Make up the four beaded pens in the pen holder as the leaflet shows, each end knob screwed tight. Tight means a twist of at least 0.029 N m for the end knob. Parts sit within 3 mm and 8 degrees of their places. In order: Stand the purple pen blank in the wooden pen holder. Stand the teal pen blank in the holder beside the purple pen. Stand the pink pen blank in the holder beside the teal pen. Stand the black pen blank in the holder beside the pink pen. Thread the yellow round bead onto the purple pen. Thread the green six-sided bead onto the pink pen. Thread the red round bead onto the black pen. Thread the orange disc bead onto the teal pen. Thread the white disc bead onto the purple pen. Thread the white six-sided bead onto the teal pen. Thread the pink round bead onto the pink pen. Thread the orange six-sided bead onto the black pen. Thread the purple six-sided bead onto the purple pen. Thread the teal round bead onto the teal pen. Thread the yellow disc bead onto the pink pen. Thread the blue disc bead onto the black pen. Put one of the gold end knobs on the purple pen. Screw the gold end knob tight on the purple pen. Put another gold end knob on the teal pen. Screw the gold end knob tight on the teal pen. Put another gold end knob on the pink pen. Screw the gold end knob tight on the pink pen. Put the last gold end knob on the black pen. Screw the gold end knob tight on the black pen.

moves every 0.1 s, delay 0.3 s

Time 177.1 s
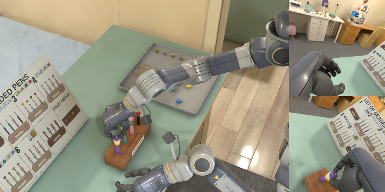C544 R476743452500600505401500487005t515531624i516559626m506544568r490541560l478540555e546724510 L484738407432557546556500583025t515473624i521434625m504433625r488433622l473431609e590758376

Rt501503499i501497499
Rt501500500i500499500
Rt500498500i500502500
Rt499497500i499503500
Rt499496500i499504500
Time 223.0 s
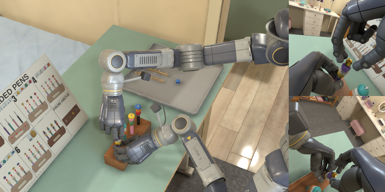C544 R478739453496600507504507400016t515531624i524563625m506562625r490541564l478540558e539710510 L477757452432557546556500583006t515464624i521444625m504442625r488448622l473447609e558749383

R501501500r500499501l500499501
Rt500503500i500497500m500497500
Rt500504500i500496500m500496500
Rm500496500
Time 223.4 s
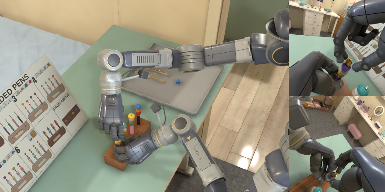C544 R478739453500600500504500400016t515531624i524563625m506562625r490541565l479540558e540710510 L477757452432557546556500583006t515464624i521444625m504442626r488448622l473447609e558749383

Rt500504500i500496500m500496500l501500500 Lt501487496i499508497m501507497l500499500
Rt500504500i500496500m500496500
Rt500499500i500496500m500495500
Ri500496500m500501500
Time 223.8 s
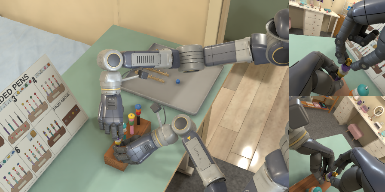C544 R478739453500600500504500400011t515534624i524560625m506559625r490540566l478539559e540710510 L477757452432557546556500583006t515464624i521444625m504442626r488448622l473448609e558749383

Rt500504499i499500500m500499499
R501501500500504500500t500507499i499500500m500499499r500500498l500500498
R502501501500524500500r500500497
R502501501500544500500m500497499l500500497
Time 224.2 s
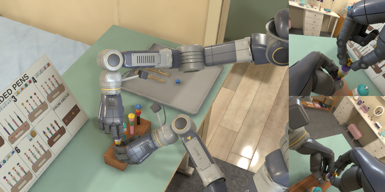C544 R478739453500600500504500400008t515533625i524556625m507556626r490540566l479539559e540710510 L477757452432557546556500583006t515464624i521444625m504442625r488448622l473447609e558749383

R502501501500552500500i500498499r500500497
R502501500500553500500l500501498
R501501499500553500500m499497499r500501498
R501501498500553500500e501505494
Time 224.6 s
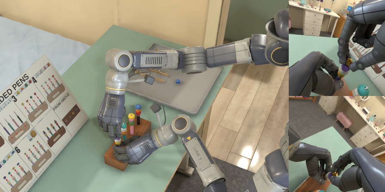C544 R478739453500600500480500402006t515536625i524557626m507557625r490540564l479539558e544717515 L477757452432557546556500583006t515464624i521444625m504442625r488448622l473447609e558749383

R501501499500554500500
R501500499500555500500
R501501499500556500500
R501501499501556500500e482485459
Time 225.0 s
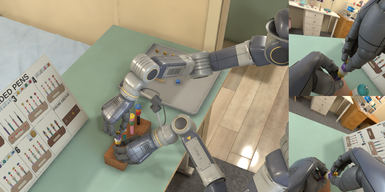C544 R478739453500600500411500454006t515536625i524556625m506557625r490541561l478540555e548724517 L477757452432557546556500583006t515464624i521444625m504442625r488448622l473447609e558749383

R501500499501556499500
R500500500501556499500t500504499m500498499
R501501500501546499500t500501500i500499500m500499500e489478459
R502501498501533499500t500499500i500501500m500501500e486465481
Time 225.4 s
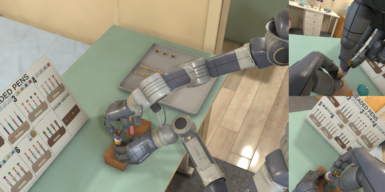C544 R478739453500600499403500525006t515536625i524556625m506557625r490541561l478540555e543721503 L477757452432557546556500583006t515464624i521444625m504442625r488448622l473447609e558749383

R502501500501527500500t500498500i500502500m500502500e483452494
R502500502500526500500t500497500i500504500m500503500e487453493
R501499502499511500500t500496500i500505500m500504500e493470501
R501499501500481500500
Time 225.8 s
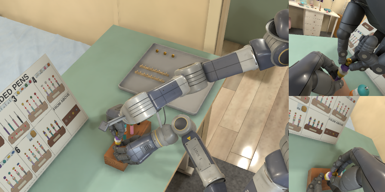C544 R478739452500600500449500586007t515535625i524557625m506557626r490541561l478540555e538711488 L477757452432557546556500583006t515464624i521444625m504442625r488448622l473447609e558749383

R501500502500458499500m500503500r500500502l500500501e500502543
R502501502500448499500m500501500r500499503l500500502 Lt500488496i500506498m500506498
R502501502499445500500e509504556
R502500500499444500500r500500502l500500502
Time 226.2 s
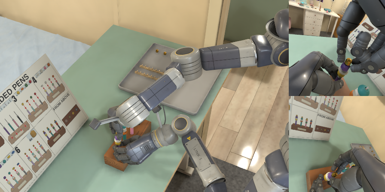C544 R478739452500600501457499590015t515531625i524561625m506561626r490541561l478540555e534699491 L477757452432557546556500583006t516464624i521444625m504442625r488448622l473447609e558749383

R501500500499445500500r500500502e516504549
R501500500499446500500
R501500501499448501500l501500501e517505534
R500499500499451501500r500500501
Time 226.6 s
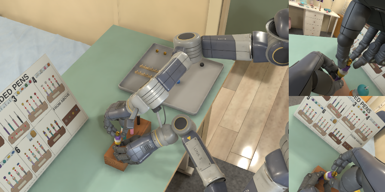C544 R478739453501600501405500531016t515531625i524562625m506562626r490540564l478540557e538701514 L477757452432557546556500583006t515464624i521444625m504442626r488448622l473447609e558749383

R499499501499454500500
R500500500499455500500l500499501
R500500500499456500500
R500500500499455500500t500507499i500495500m500494499
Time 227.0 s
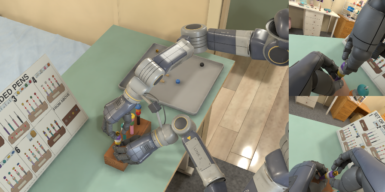C544 R478740453500600501411501455016t515531625i524562625m506562626r490540566l478540559e545703529 L477757452432557546556500583006t515464624i521444625m504442626r488448622l473447609e558749383

R500500500500453500500
R500501499500455501500t500506500m500495500e482486469
R501500499499487501500t500504500i499495500
R501500500500526500500t500499500i500495500m500501500 Lt501486495i499508497m500507497
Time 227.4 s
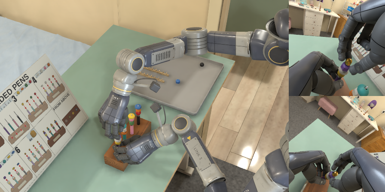C544 R478739453500600500459501409015t515532625i524561625m506561625r490540566l478539559e544705526 L477757452432557546556500583006t515464624i521444625m504442626r488448622l473447609e558749383

R503501502500545500500i500495500 Lt501484494i499509496m500508496
R503500501500546501500t501505498i499499499m500497499r500500499
R501501500500545500500t501507498i499499499r500500497l501500498 Lt501483493i499510496
R500501499500545500500 Lt502483494
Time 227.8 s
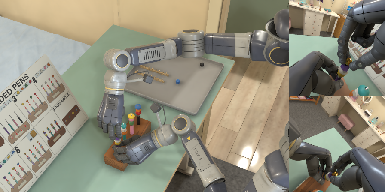C544 R478739453500600500475501403006t515536625i524556626m506558626r490540566l478539560e542704524 L477757452432557546556500583006t515464624i521444625m504442626r488448622l473447609e558749383

R501500498500545500500t500505499r500500497l501500497 Lm501508497
R501501498500547500500i499498499r500500497
R501501499500551500500r500501498l500501498
R501501500500553500500r500501498
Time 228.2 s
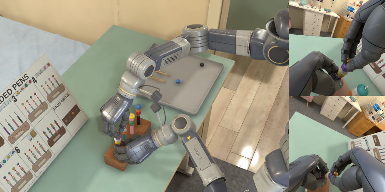C544 R478739453500600501420501441005t515537624i524556626m506557626r490540564l479539558e545704530 L477757452432557546556500583005t515463624i521444625m503442625r488448622l473447609e558749383

R500501500500555500500e482492456
R500500500501556500500
R501500500501556500500
R501501499501556500500t500502500i500499500m500499500e492492442
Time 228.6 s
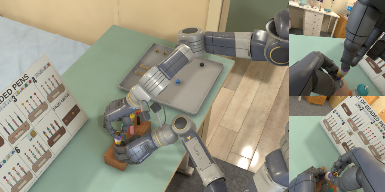C544 R478739453500600500401500511005t515536624i523556625m506557626r490541561l479540556e540702520 L477757452432557546556500583005t515463624i521444625m504442625r488448622l473447609e558749383

R501501499501554500500t500499500i500501500m500501500
R502500500t500498500i500502500m500502500
R502501501500487500500t500497500i500503500m500503500
R501501502500456500500t500496500i500504500m500504500e501504545 Lt500489496i500506498m501506498
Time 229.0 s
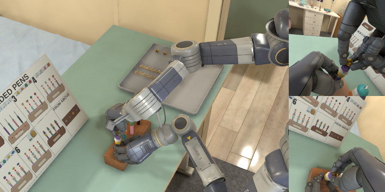C544 R478739453500600500442500581006t515536625i523556625m506557626r490541561l479540555e534700497 L477757452432557546556500583005t515464624i521444625m504442625r488448622l473447609e558749383

R502501503500446500500i500504500m500504500 Lt500487495
R503501502500444499500e510504556 Lt500489496
R502501500500444500500i500502500r500500502l500500502
R502500499499444500500l500499502e517504549
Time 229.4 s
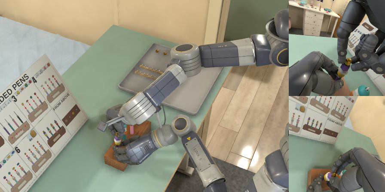C544 R478739452500600500446500584011t515533625i524558625m506560626r490541561l479540555e534700498 L477757452432557546556500583005t516464624i521445625m504443625r488448622l473447609e558749383

R502500500499445500500l500499503
R501500501499448500500r500500502e515500532
R500500500499453500500m500499499r500500502e511497522
R500499500499456501500l501500501
